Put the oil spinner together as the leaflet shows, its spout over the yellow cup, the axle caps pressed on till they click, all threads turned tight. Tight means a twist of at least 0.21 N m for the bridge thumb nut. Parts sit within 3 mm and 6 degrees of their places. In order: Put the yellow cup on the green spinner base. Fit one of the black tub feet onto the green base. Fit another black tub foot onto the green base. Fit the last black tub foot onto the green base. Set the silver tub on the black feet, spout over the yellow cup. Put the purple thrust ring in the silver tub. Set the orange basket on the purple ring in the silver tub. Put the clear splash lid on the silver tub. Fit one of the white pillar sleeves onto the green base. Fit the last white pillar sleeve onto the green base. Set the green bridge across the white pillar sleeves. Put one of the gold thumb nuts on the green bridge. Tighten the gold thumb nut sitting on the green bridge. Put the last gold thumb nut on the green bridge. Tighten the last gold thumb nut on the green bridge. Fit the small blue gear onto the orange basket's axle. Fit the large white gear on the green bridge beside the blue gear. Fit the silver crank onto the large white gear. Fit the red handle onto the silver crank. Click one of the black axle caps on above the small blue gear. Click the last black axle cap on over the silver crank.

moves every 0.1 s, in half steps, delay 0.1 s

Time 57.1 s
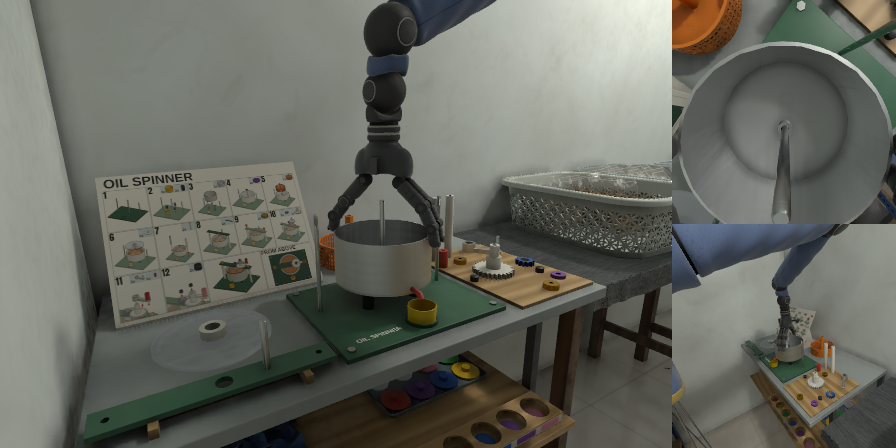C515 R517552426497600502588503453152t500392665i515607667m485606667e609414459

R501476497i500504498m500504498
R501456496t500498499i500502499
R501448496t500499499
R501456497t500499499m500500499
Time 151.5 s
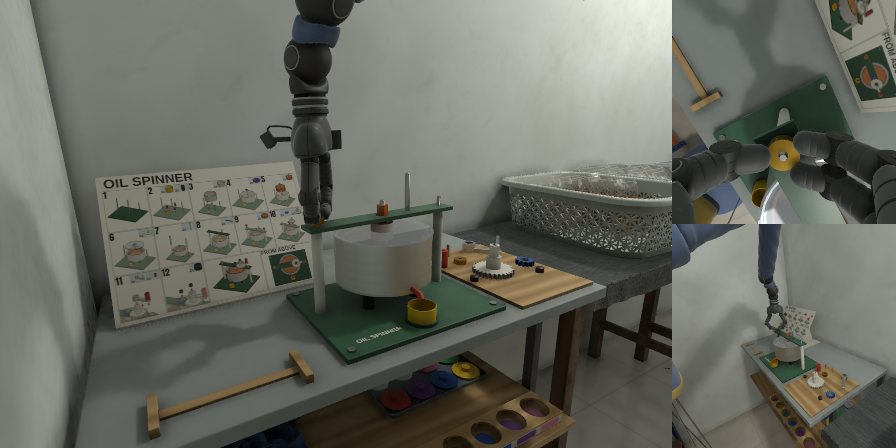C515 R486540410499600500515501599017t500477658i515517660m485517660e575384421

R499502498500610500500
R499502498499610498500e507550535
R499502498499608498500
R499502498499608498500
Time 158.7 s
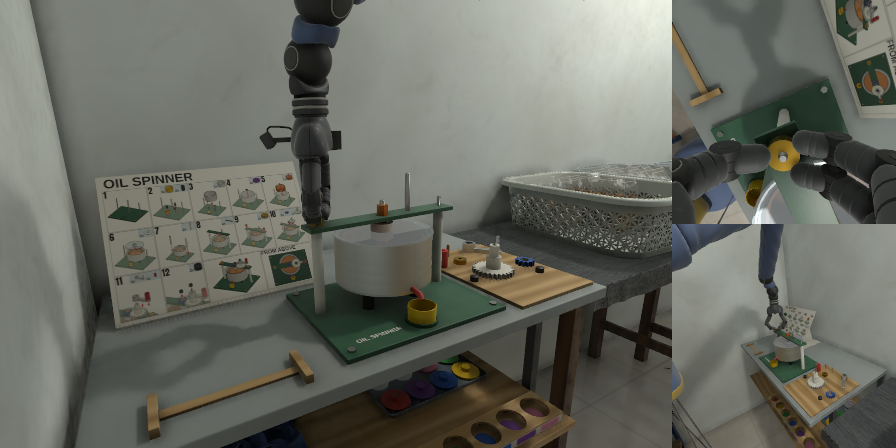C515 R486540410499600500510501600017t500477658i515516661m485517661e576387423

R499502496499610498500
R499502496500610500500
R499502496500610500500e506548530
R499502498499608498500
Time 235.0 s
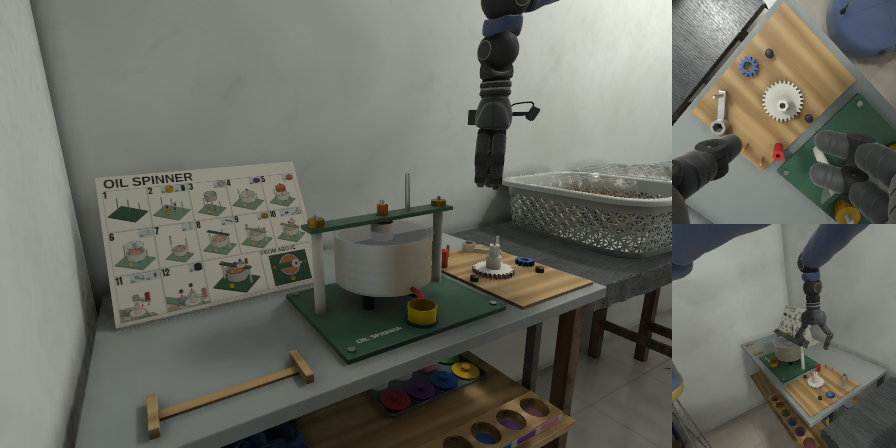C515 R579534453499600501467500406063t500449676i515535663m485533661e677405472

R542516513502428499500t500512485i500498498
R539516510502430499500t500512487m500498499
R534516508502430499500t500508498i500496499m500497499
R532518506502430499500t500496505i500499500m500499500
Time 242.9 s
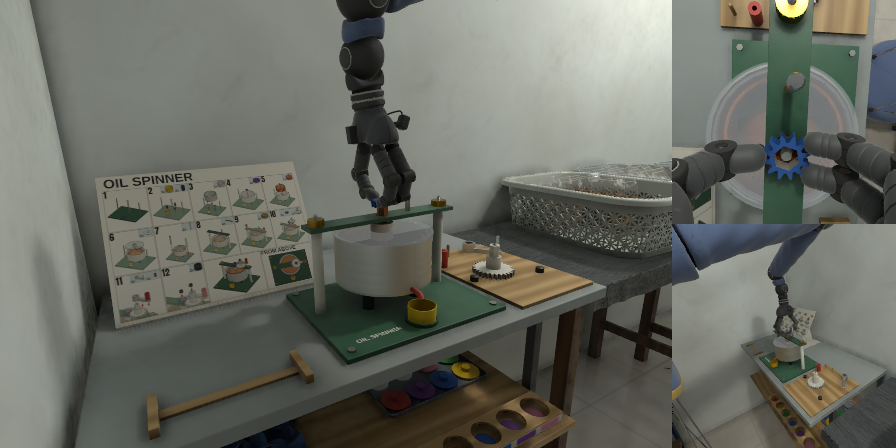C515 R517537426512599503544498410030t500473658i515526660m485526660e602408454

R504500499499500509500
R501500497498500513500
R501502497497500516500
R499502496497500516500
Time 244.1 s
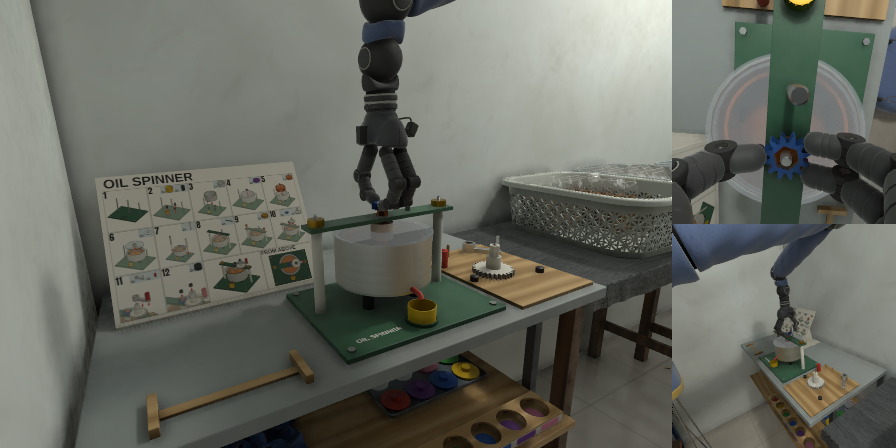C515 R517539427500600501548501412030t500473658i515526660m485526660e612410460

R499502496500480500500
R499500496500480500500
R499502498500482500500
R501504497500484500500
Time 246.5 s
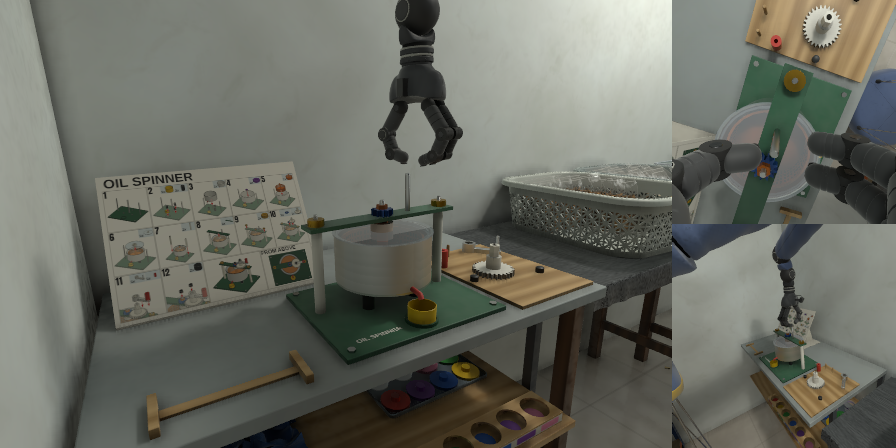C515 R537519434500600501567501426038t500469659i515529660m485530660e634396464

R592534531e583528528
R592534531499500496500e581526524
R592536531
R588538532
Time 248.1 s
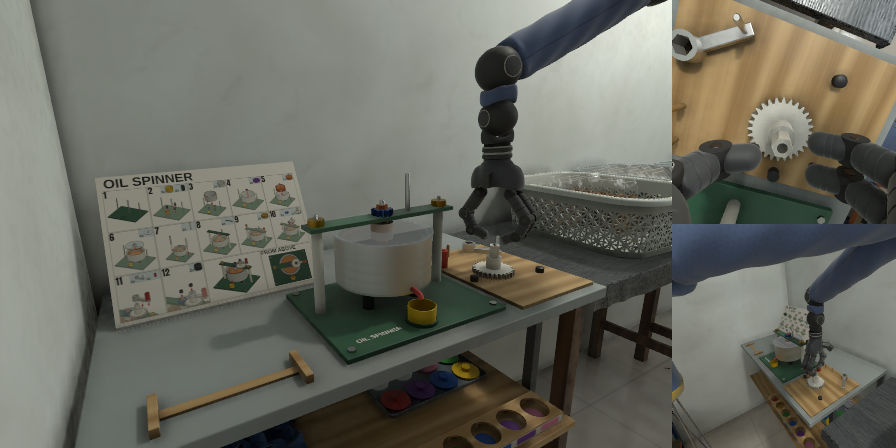C515 R583565452503600497567496426038t500469659i515529660m485530660e673427477

hold
hold
R499516498e501528502
R499536498e501552504
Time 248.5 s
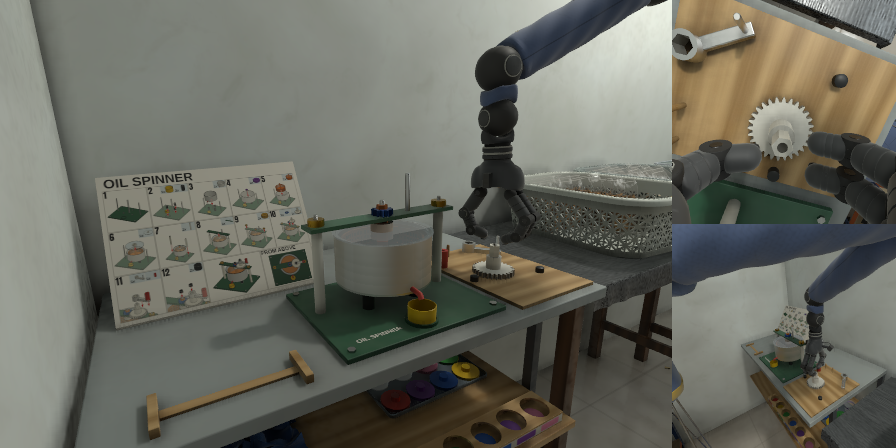C515 R583565452503600497567496426038t500469659i515529660m485530660e673427477

R501544497500498500500e504550505
R499540498
R499538496
R501536496t500505500i500495500m500496500
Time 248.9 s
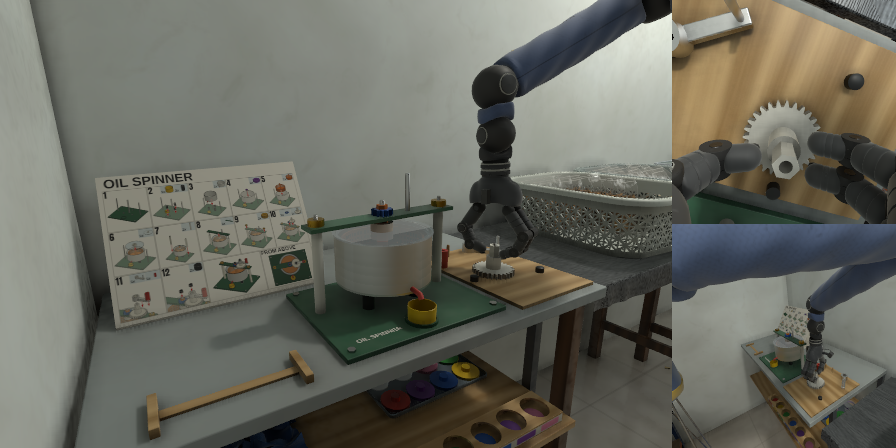C515 R583575452503600497568496427038t500469659i515529660m485530660e672436477

R501522497t500512500i500488500m500488500
Rt500512500i500488500m500488500
R501500497t500506500i500489500m500489500
Rt500497498i500500498m500502498
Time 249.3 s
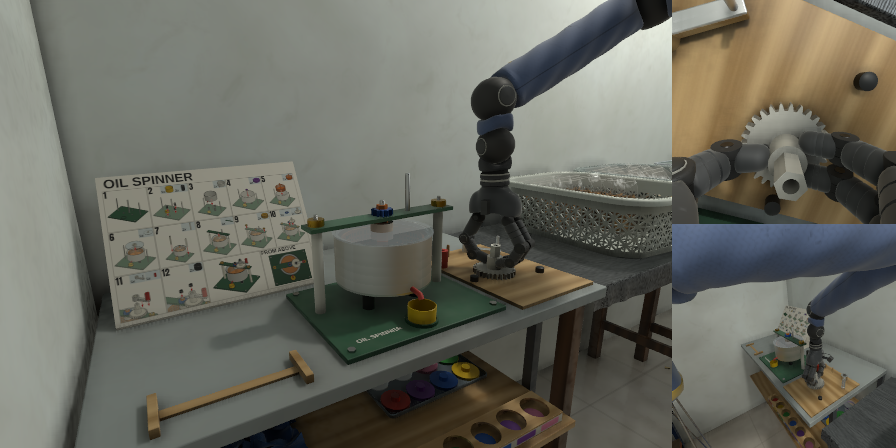C515 R583579452503600497568496427021t500478659i515521661m485521661e671439477

Rt500500496i500498496m500500497
Rt500506495i500496495m500497496
R499496498i500496497
Rt500508497i500493498m500493498
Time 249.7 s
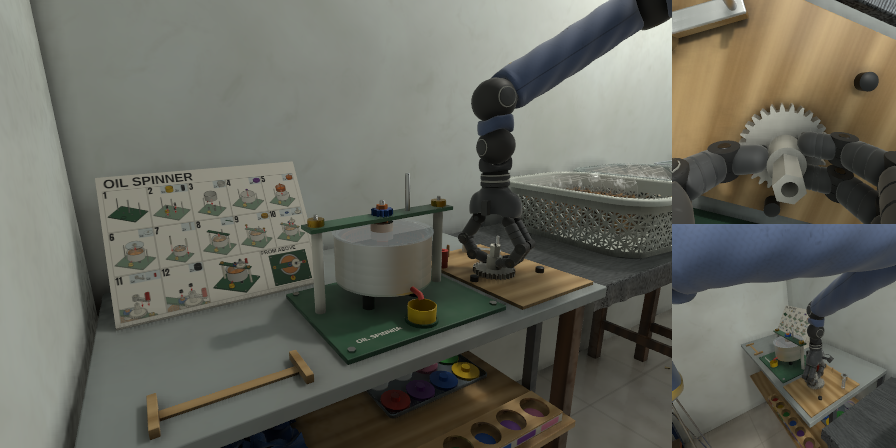C515 R583580452503600497568496427021t500477656i515520659m485521658e671439477

Rt500507498
hold
Rt500508498i500493498
Rt500508497
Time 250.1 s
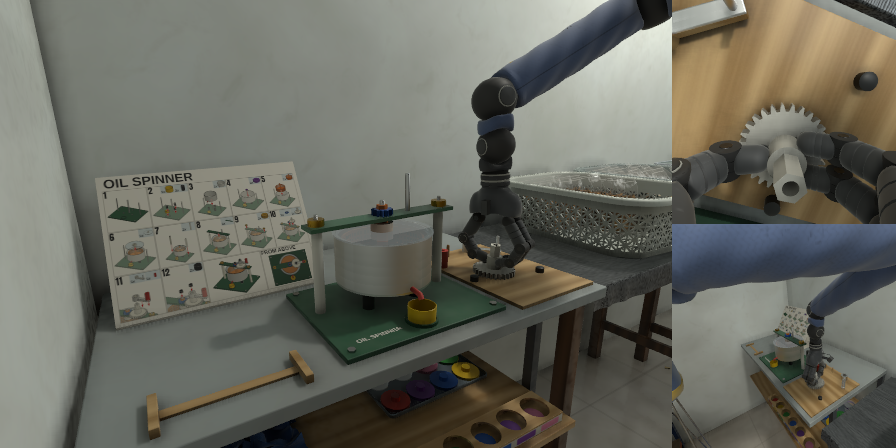C515 R583580452503600497568496427021t500477657i515520659m485521659e671439477

Ri500493497
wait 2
R501470496
R501440496e516468499
R499414496
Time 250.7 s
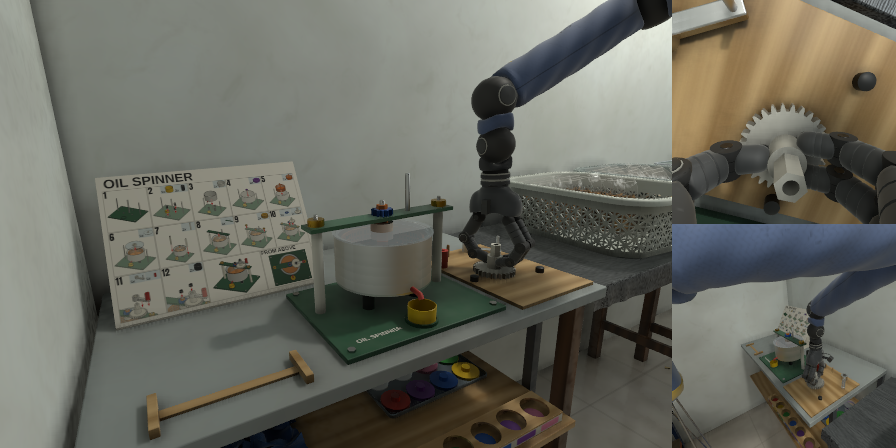C515 R583578451503600497568496427020t500478658i515520660m485521660e672438477

R496398495
R487390494
R478394490e498448494
R466398486e481448494
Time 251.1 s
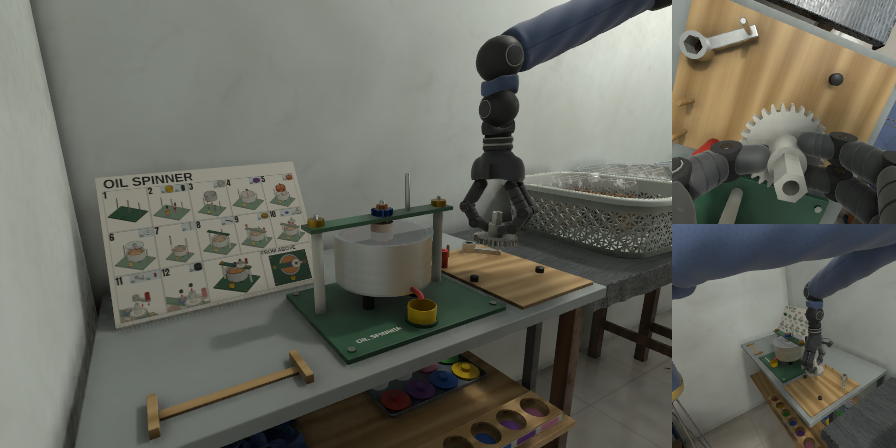C515 R582558451502600497568497427020t500478658i515520660m485521660e676428477

R454402481499502498500e466452492
R442410477499504498500e455450492
R434416473499506498500e436428483
R427424469500506500500e425428478
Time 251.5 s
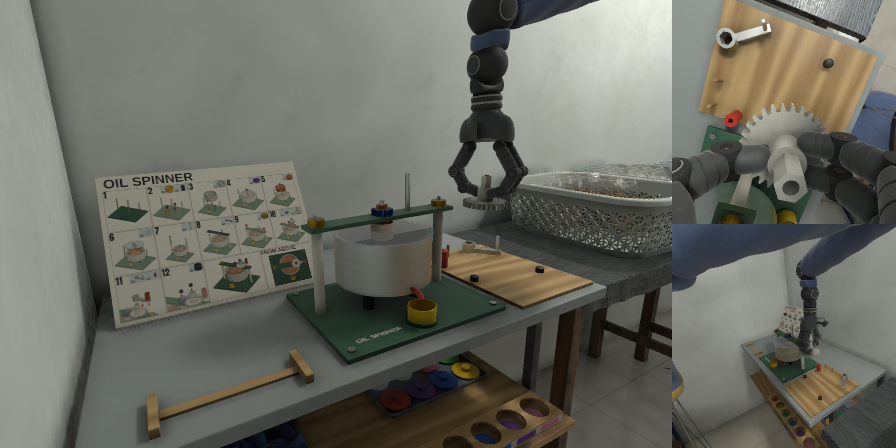C515 R571536447502600497567496425020t500478658i515520660m485521660e666412474

R420432467502506499500
R415438467500506500500
R415440467500506500500e422452473
R415442467500506500500e421436465
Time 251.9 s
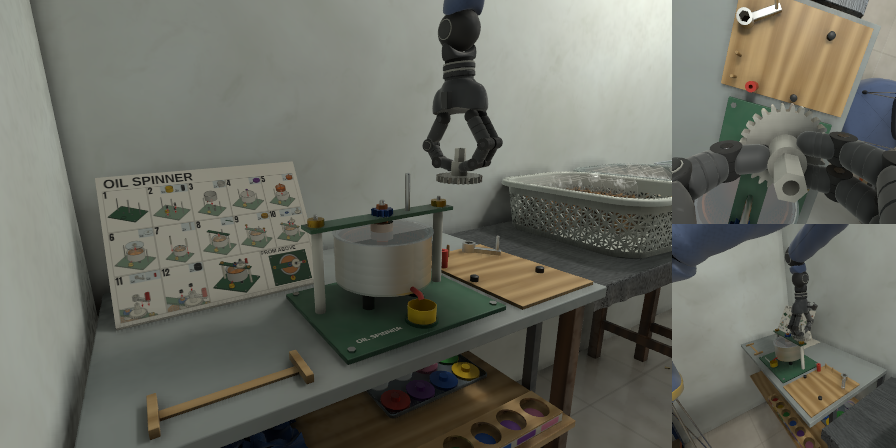C515 R556523442503600497563496423020t500478658i515520660m485521660e653404471

R415442467500506500500e423446464
R415454467500506500500e425470470
R422474469500506500500
R449506479
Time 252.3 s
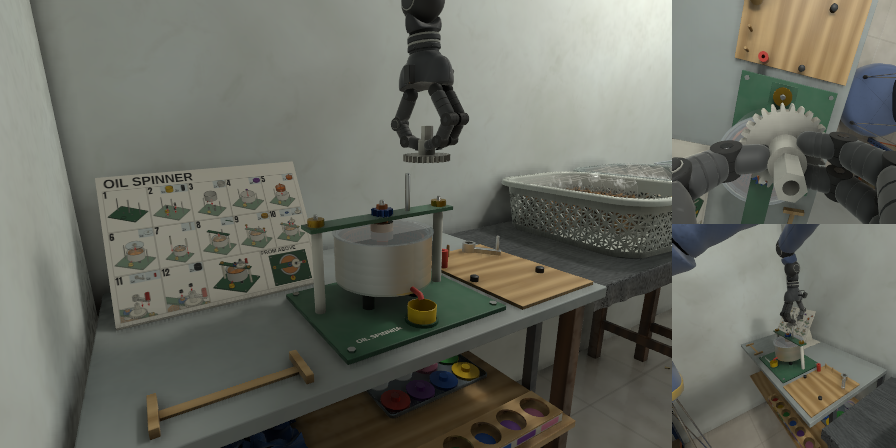C515 R538512435503600497560496420020t500478658i515520660m485521660e636393463

R478530490
R497526497
R501510497
hold
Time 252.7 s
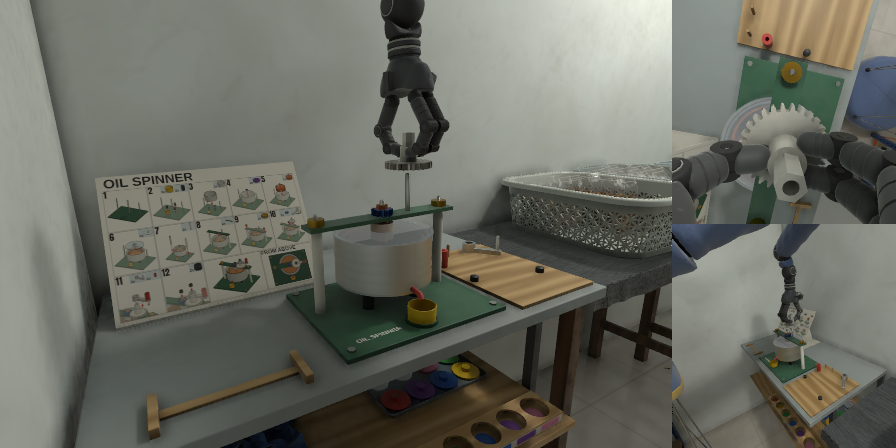C515 R531516433503600497559495419020t500478658i515520660m485521660e628395462

R500496494501500502500
hold
hold
hold
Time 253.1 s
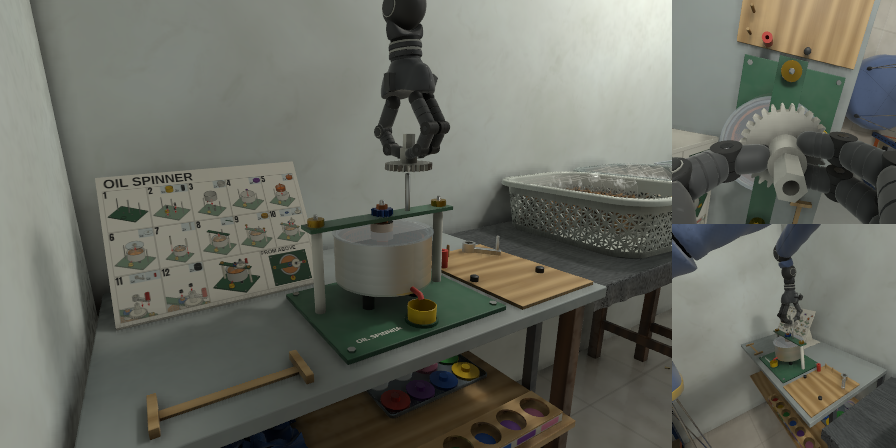C515 R531516432502600497559496419020t500478658i515520660m485521660e629396462

hold
R501498497
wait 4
R499498498500498500500
R499498498500496500500
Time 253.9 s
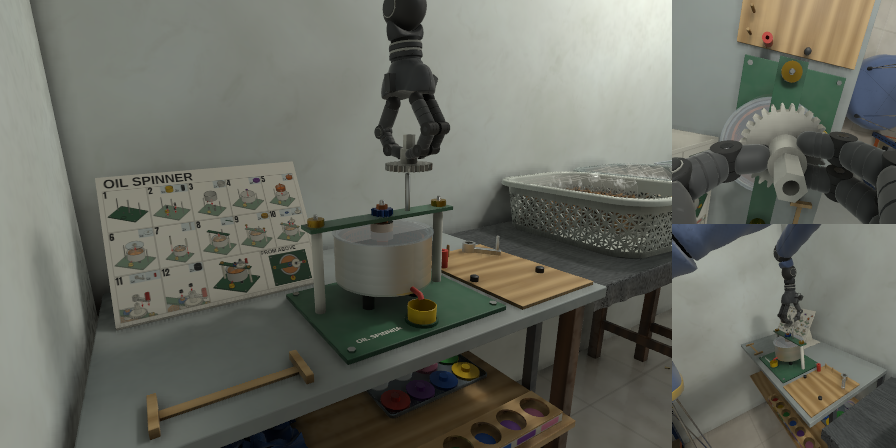C515 R531516433502600497559496419020t500478658i515520660m485521660e629396462

R499498498500496500500
R499498498500496500500
R501498496499496498500
R501496496499496498500
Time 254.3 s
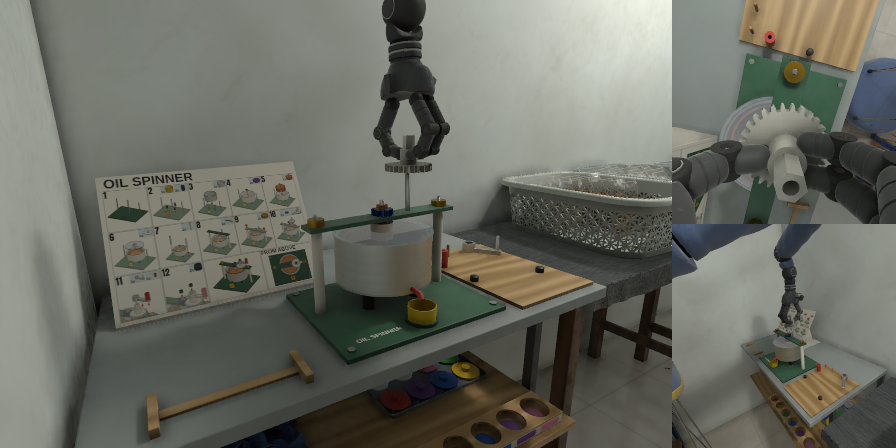C515 R531517433502600497561496421020t500478658i515520660m485521660e629396462

R499496498500496500500
R499498498500496500500
R501498497502496499500
R501498496502496499500
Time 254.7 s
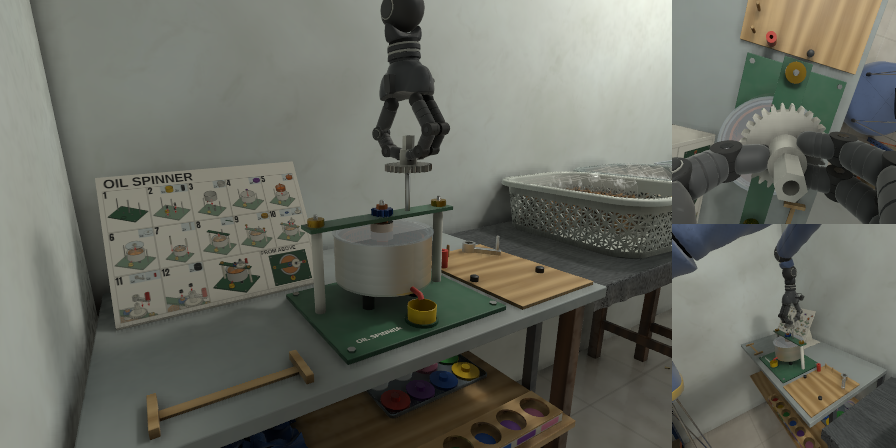C515 R531517433503600497564495423020t500478658i515520660m485521660e628396462

R499496496500496500500
R499498498500496500500
R499498498500496500500
R501498497500496500500
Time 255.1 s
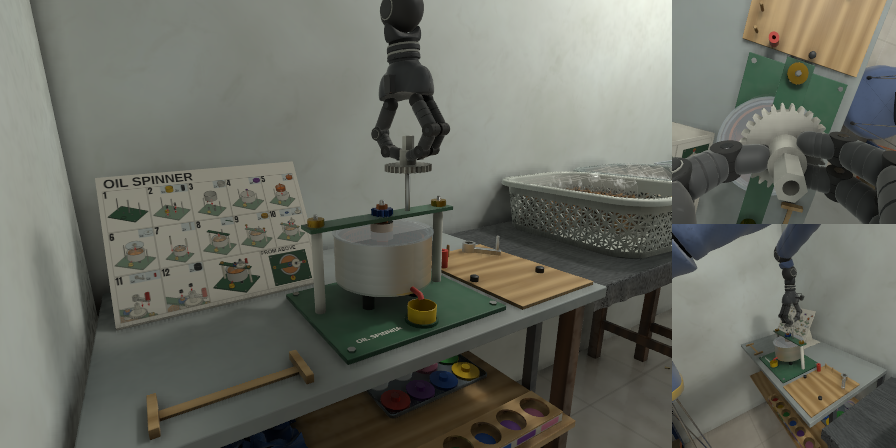C515 R530517433503600497566495425020t500478658i515520660m485521660e627396461

R501498497500496500500
R501498496500496500500
R499496496499496498500
R499496498499496498500
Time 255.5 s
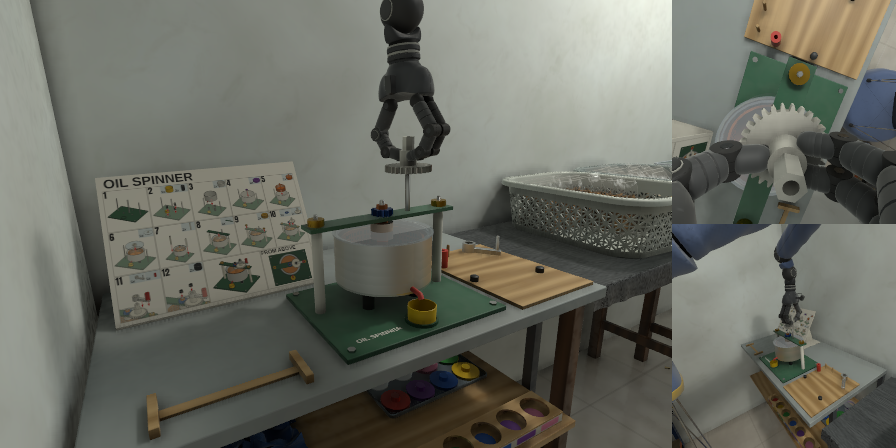C515 R530517433504600496568495427020t500478658i515520660m485521660e627395461

R499498498500496500500
R501498497500496500500
R501498497500496500500
R499500496
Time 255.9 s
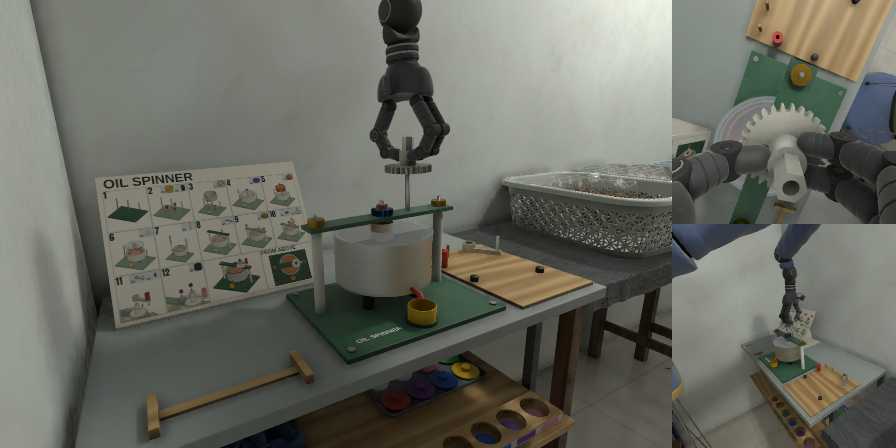C515 R530517433504600496570494429020t500478658i515520660m485521660e627395461

R499504496500498500500
R501508496
R501508497e494506500
R501506497e496502499
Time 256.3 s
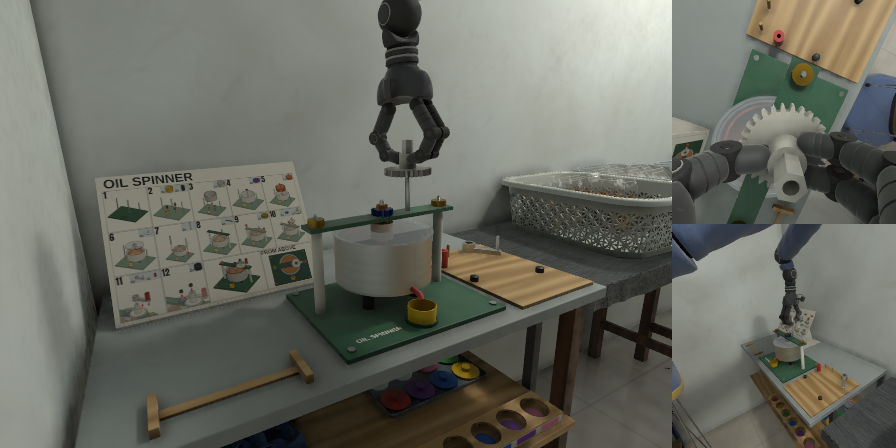C515 R530519433505600496571494430020t500478658i515520660m485521660e626396461

hold
hold
hold
hold
R501514497t500507498i500492496m500492497
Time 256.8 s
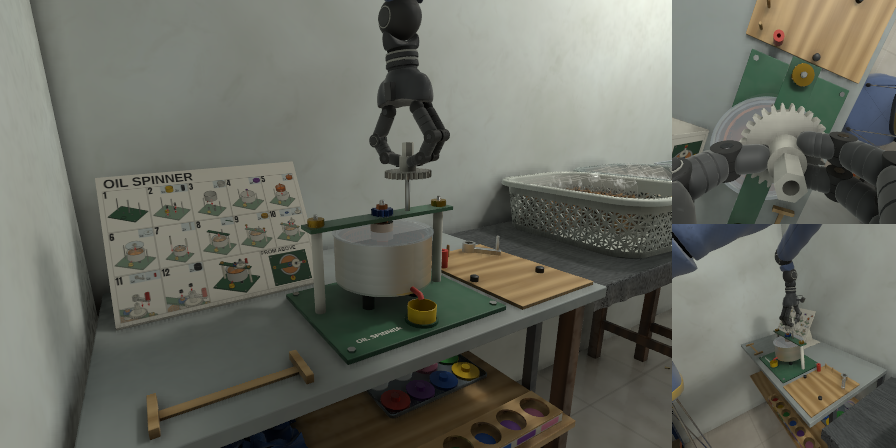C515 R530520433504600496571494430020t500478658i515520660m485521660e626396461

R501530497
R501542497
R499546498
R501542497
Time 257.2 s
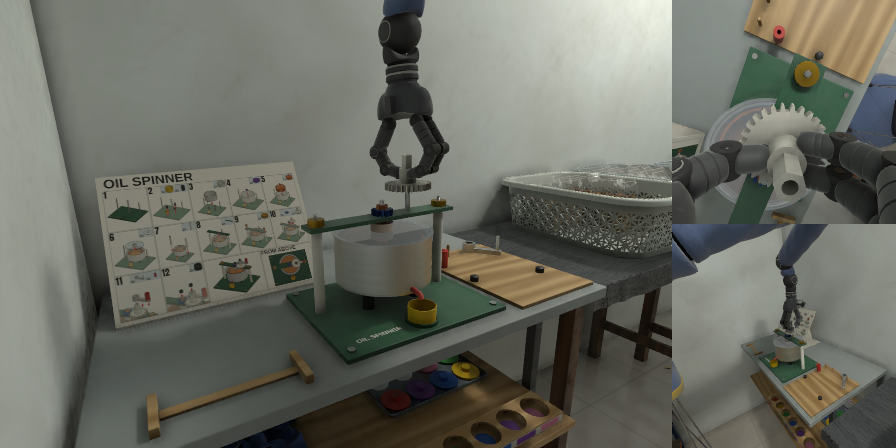C515 R530527433505600496571494430020t500478658i515520660m485521660e625400462

R501532497
R501516497
hold
hold
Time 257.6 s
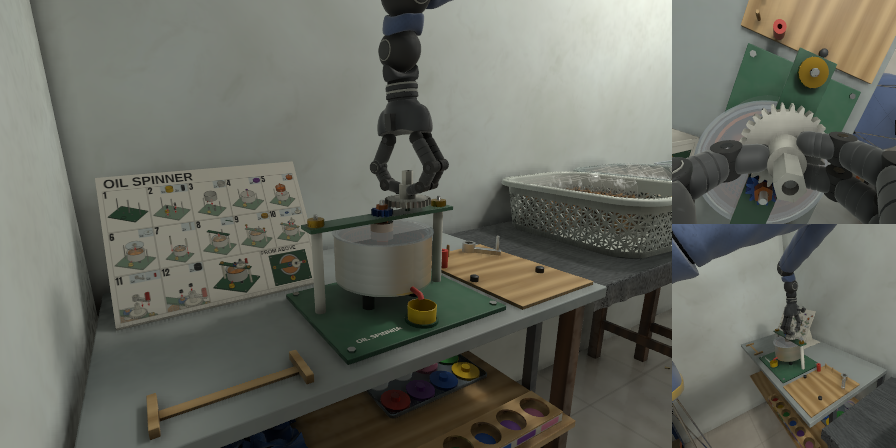C515 R530534433504600496571494430020t500478658i515520660m485521660e623404463

hold
R501502497
R501506497
R499508498
R501496497
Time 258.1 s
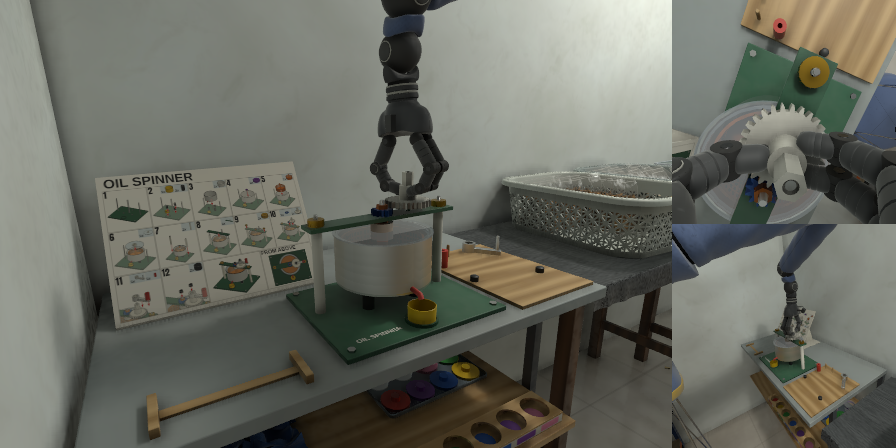C515 R530534433504600496571494430020t500478658i515520660m485521660e623405463

hold
hold
hold
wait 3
R499496498502498499500
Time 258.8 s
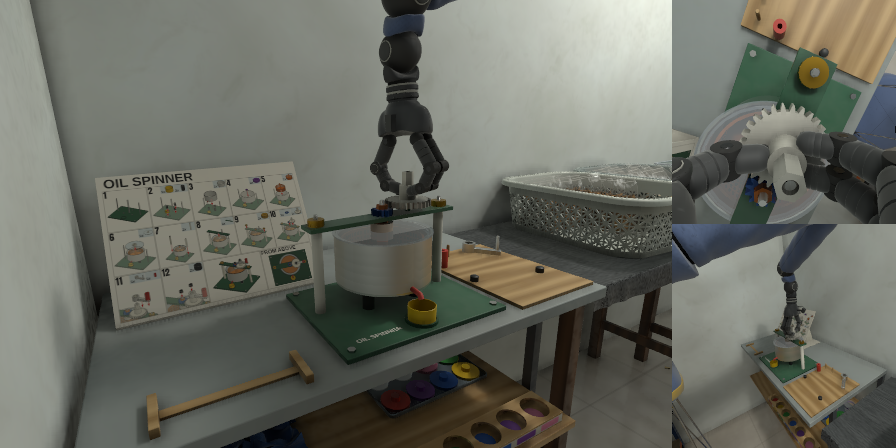C515 R530534433504600496571494430020t500478658i515520660m485521660e623405463

R499496498502496499500
R499496498500496500500
R501494497500496500500
R501494497500496500500
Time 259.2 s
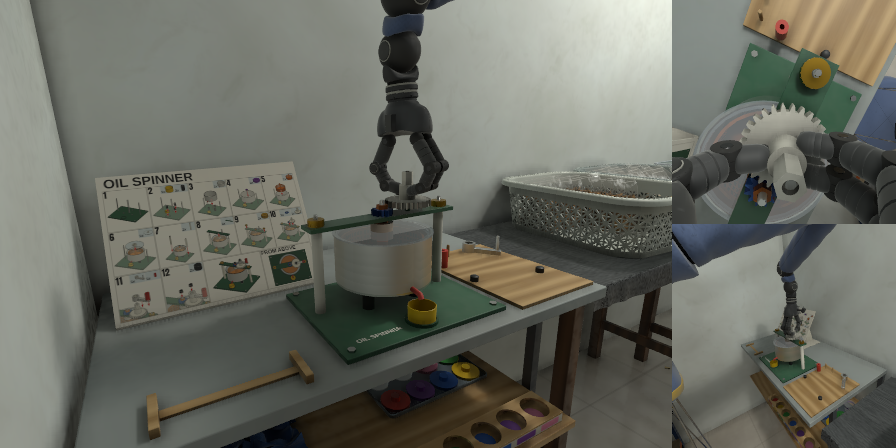C515 R530534433505600497573494432020t500478658i515520660m485521660e623405463

R501496497
R501502497500498500500
R501506497
R501508497
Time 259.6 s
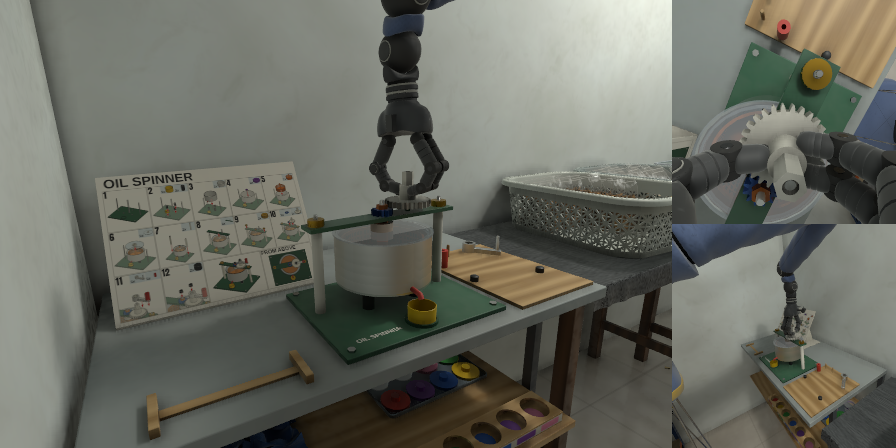C515 R530534433505600497574494433020t500478658i515520660m485521660e623404463

R501496497
hold
hold
hold
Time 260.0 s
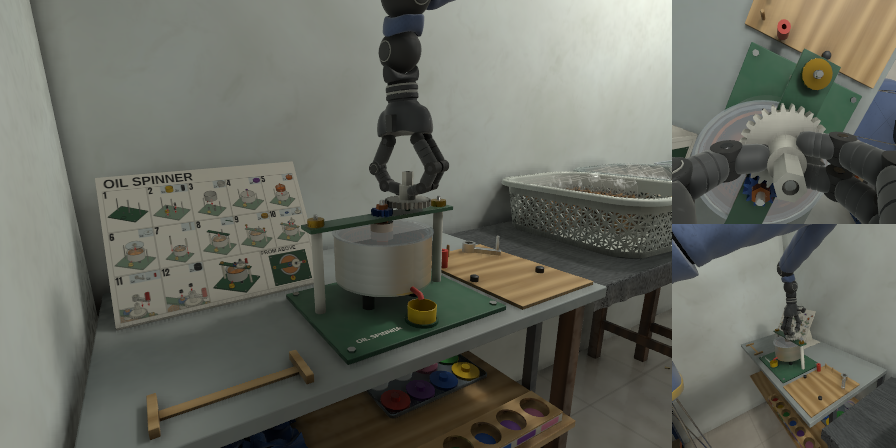C515 R530534433505600497574494433020t500478658i515520660m485521660e623405463

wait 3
R501496497500502500500
R501496497500504500500
R502496499500504500500
R502496499500504500500
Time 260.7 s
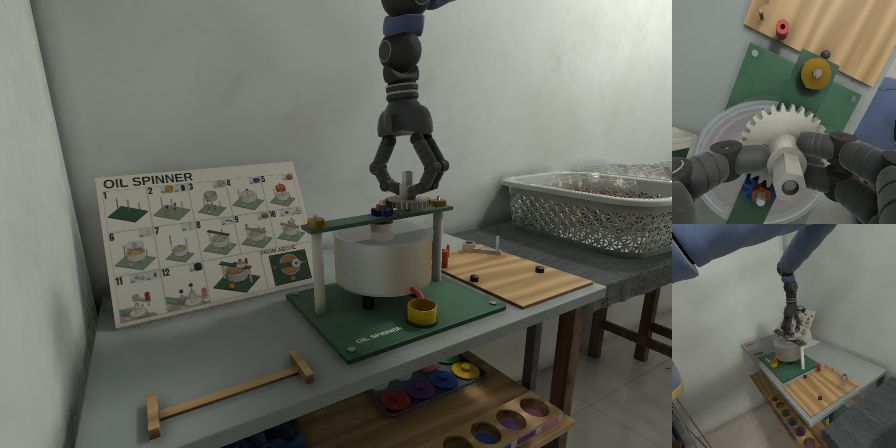C515 R530534433504600496573494432020t500478658i515520660m485521660e623405463

R501496497500504500500
R501496497502504499500
R501496497502504499500
R501496497500504500500
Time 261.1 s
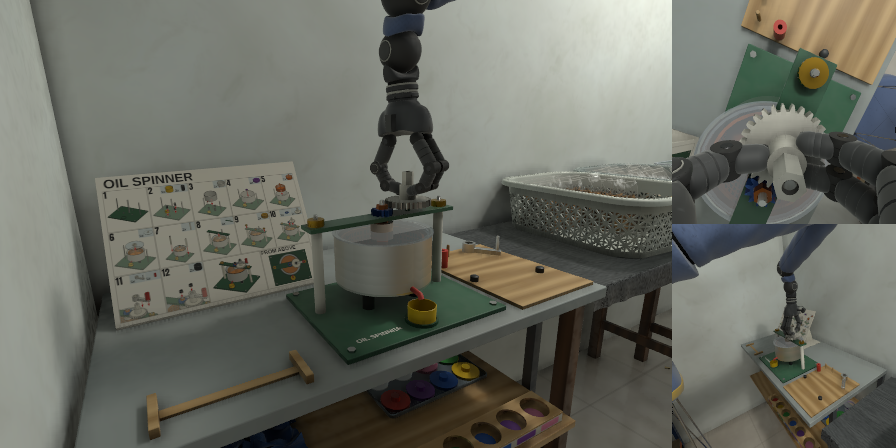C515 R531534433505600497571494430020t500478658i515519660m485521660e623405463

R502494499500504500500
R502494499500504500500
R501496497500500500500
R501498497
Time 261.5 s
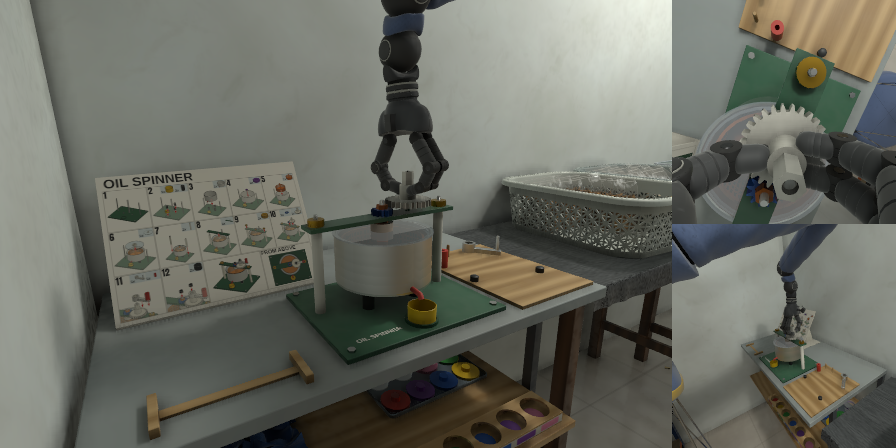C515 R531534433505600496569494428020t500478658i515519660m485521660e623405463

Rt500507496i500494497m500492495
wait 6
R499496498500498500500
R501496497500496500500
R501496497501496502500
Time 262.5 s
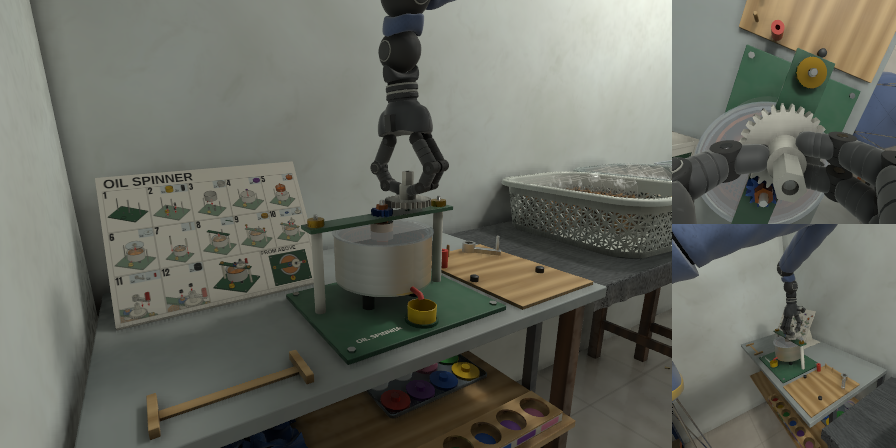C515 R531534433505600496570494429020t500477658i515519659m485521660e623405463

R502496499501496502500
R502496499500496500500
R501496497500496500500
R501496497500496500500
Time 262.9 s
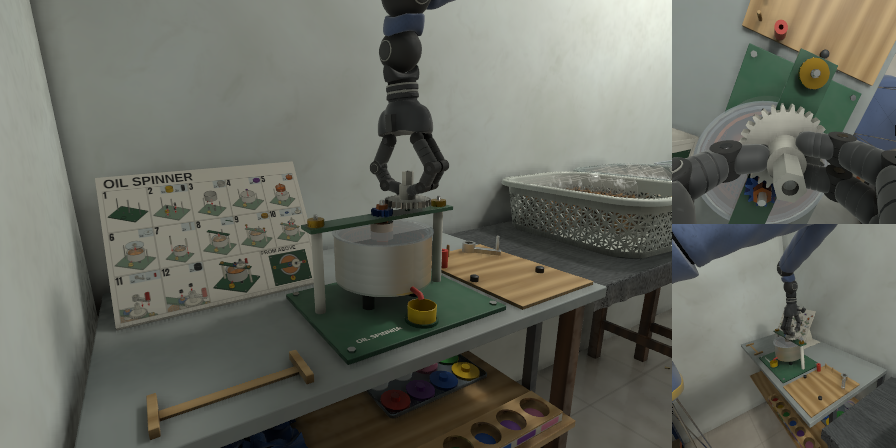C515 R531534433505600497572494431020t500477658i515519659m485521660e623405463

R502496499500496500500
R502496499500496500500
R502496499500496500500
R502500499
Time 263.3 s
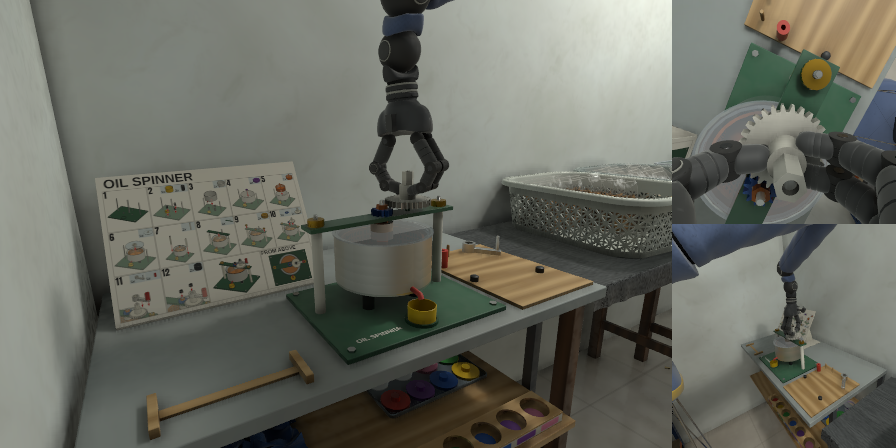C515 R530534433505600497574494433020t500477658i515519659m485521660e623405463

R502504499
R502508499
R502510499
R502510499
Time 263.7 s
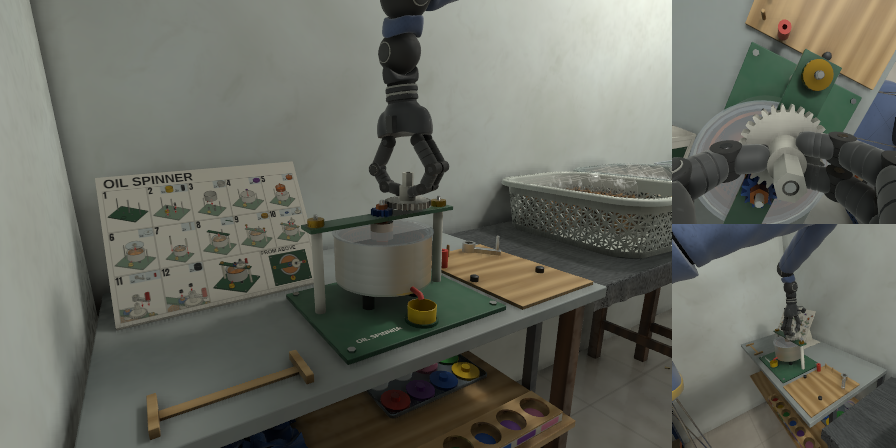C515 R531535433505600497575494434020t500477658i515519659m485521660e622406463

R502510499
hold
hold
hold
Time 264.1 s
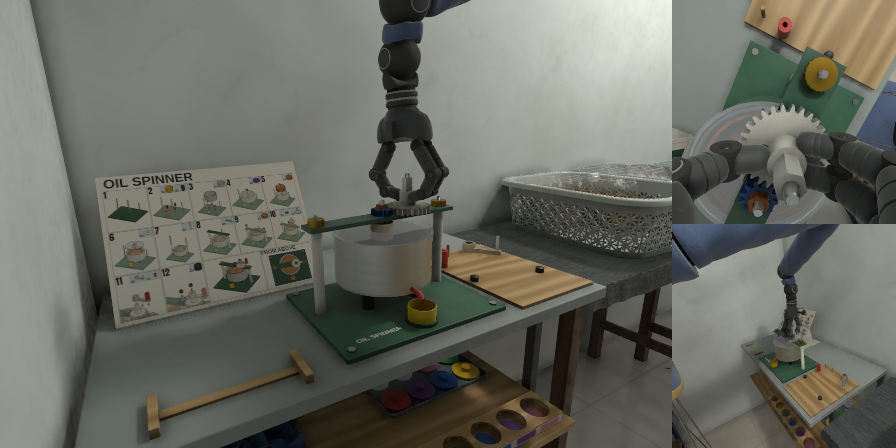C515 R530537433505600497575494434020t500477658i515519659m485521660e622407463

Rt500504499i500497499m500496498
R502494499t500501500i500499500m500499500
Rt500498500i500502500m500502500
Rt500497500i500503500m500503500
Rt500496500i500504500m500504500
hold
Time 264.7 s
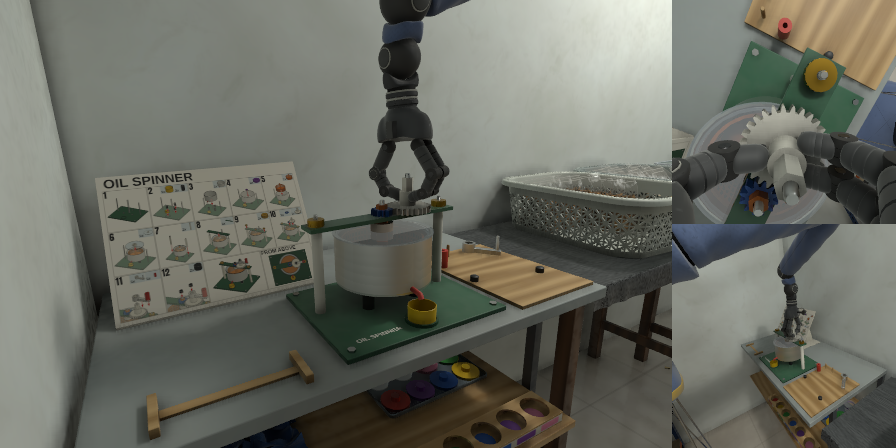C515 R531537433505600497575494434024t500475658i515521660m485523660e622407463

Ri500502500m500503500
Rt500506500i500496500m500496500
R499500496i500495500m500489500
hold
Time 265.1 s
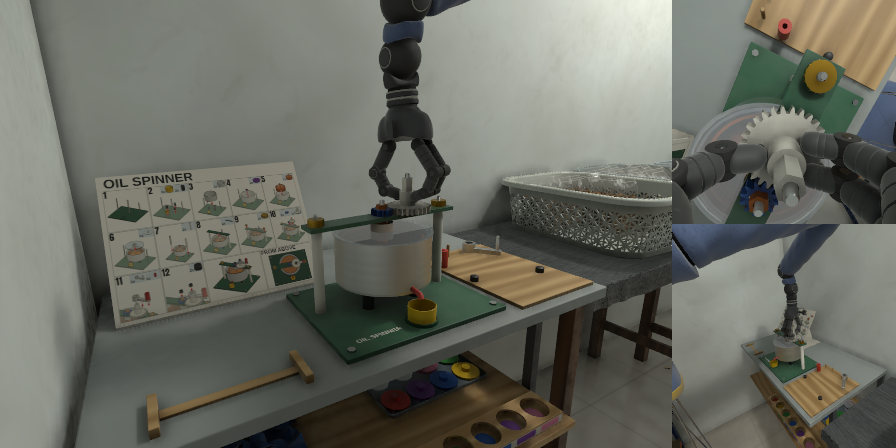C515 R531537434505600497575494434025t500475658i515522660m485524660e622407463

Rt500499500i500495500m500501499
R501496497t500500499i500499499m500497498
R501486497t500504497i500497498m500495496
R501474497500502500500t500508496i500495497m500491496
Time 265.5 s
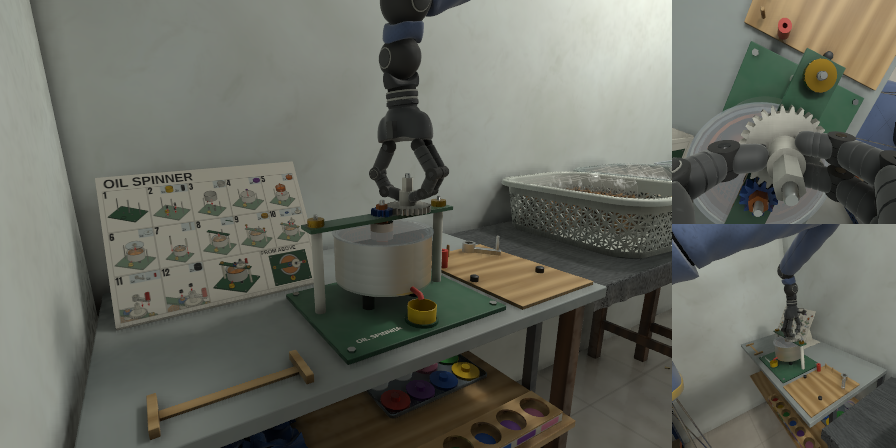C515 R531537433505600497575494434022t500476658i515519660m485522661e622407463

R501476497500512500500t500507497i500496498m500493497
R501486497500520500500
R501494497500522500500t500507497i500496498m500492497
R501496497500520500500t500508497m500491496
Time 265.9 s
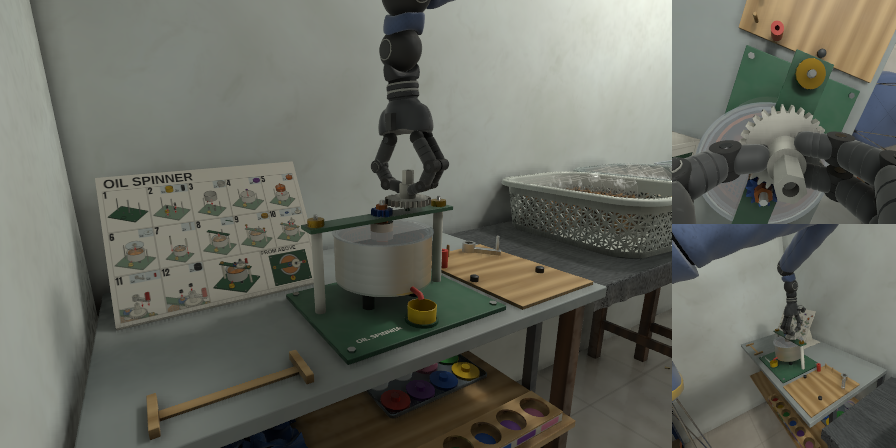C515 R531533433504600496568494427020t500477658i515518659m485522660e624406464

Rt500508496i500495498
R501496497502504499500m500490496
hold
hold
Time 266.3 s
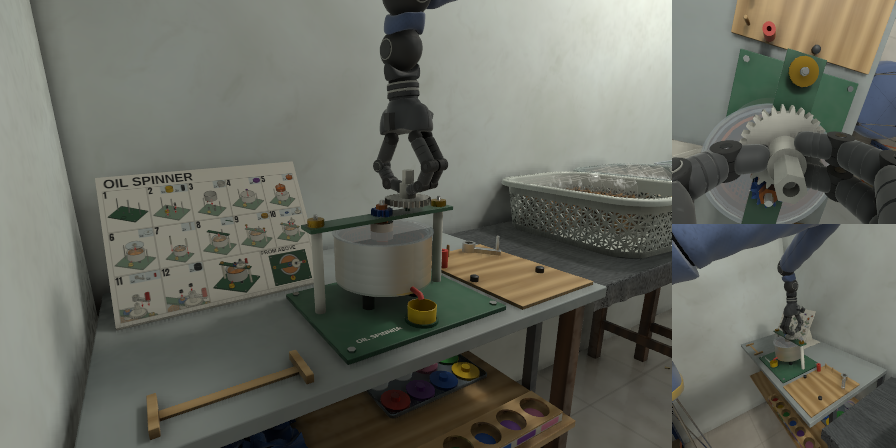C515 R531533433504600496563494422020t500477658i515518659m485522661e625407464

R501498497
R499502498e498504501
R499506498e496504499
R501510497e494508500
R501510497e496510501
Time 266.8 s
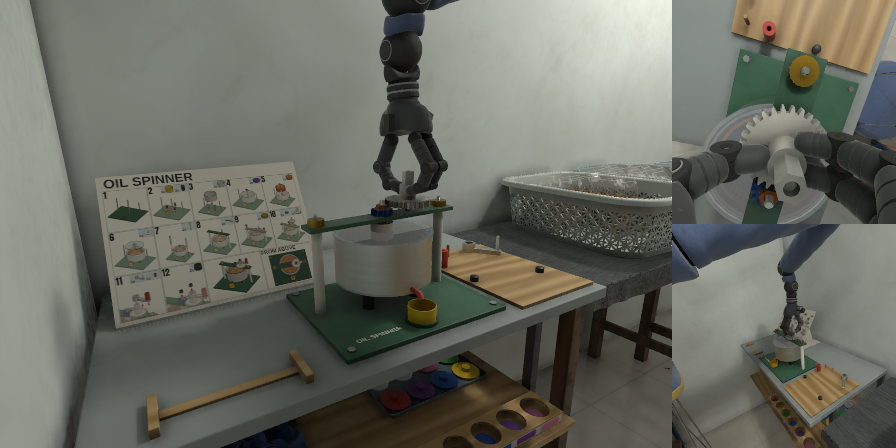C515 R531534433504600496563494422020t500477658i515518659m485522661e624407464

R499510498500498500500e494508500
R499510498e494514502
R501506497500500500500e496510501
Rt500507497i500496498m500491496
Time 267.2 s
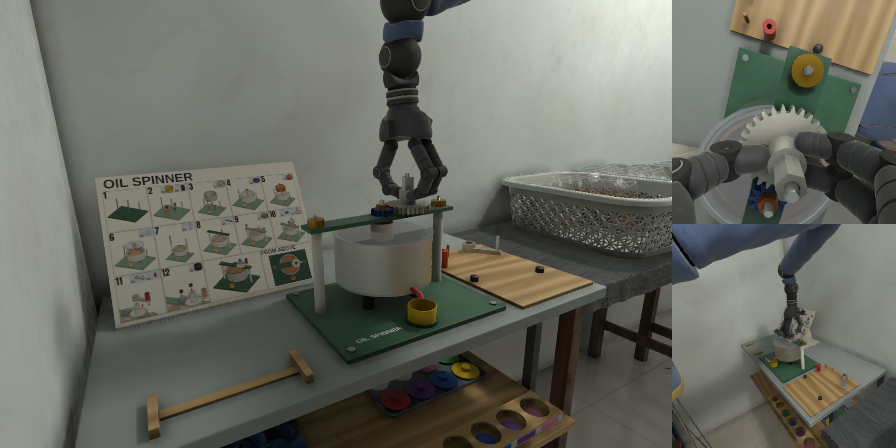C515 R531537433505600496563494423020t500477658i515518659m485522661e623408464

R501498497i500495498m500490496
hold
Rt500508496
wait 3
R499498498500492500500
R499498498500486500500t500506497i500496498m500492497
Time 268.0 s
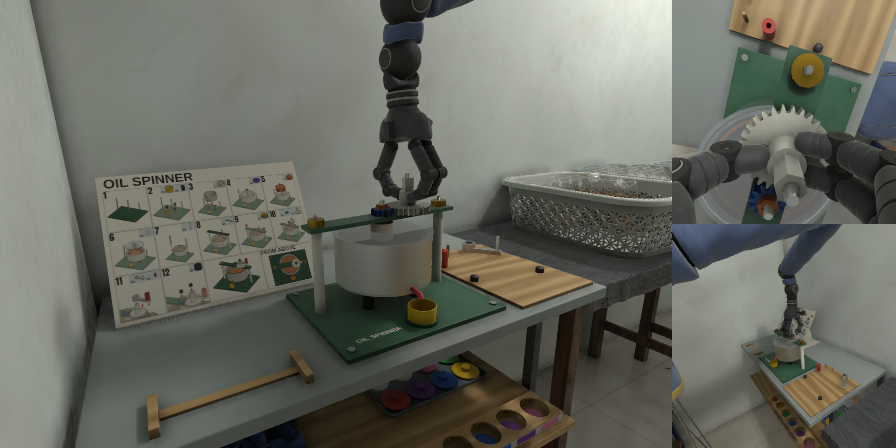C515 R531537433505600496563494423020t500477658i515518659m485522661e623408464

R499496498t500502499i500499499m500497499
R501494497t500499500i500501500m500501500
Rt500498500i500502500m500502500
Rt500497500i500503500m500504500
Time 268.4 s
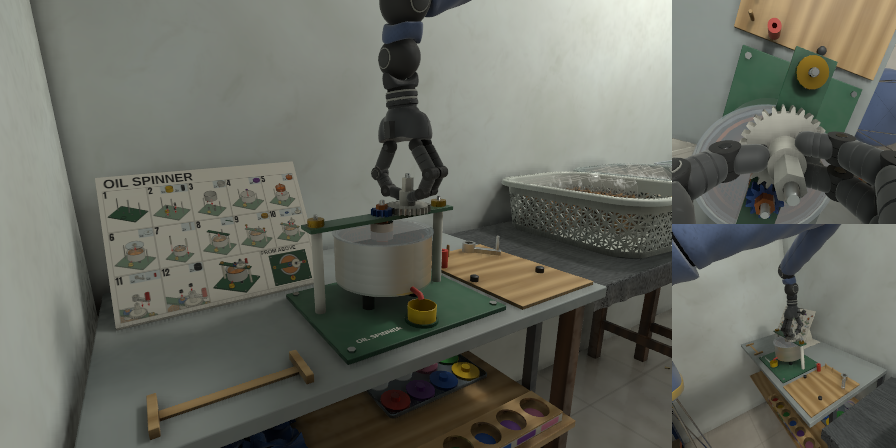C515 R531537434505600496568493427022t500476658i515519660m485522661e623407464

Rt500496501i500504500m500504500
R499496496t500496500i500504500m500504500
Rt500498500i500505500m500502500
Rm500500499
